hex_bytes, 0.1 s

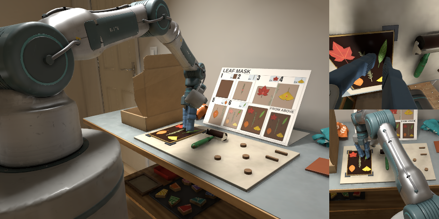R 87 340 983, -15 95 -27, 32 -21 -92, 22. Base. Camera 1176, -1 25 97, 100 6 0

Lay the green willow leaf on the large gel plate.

7E582379380780B801C24800800800
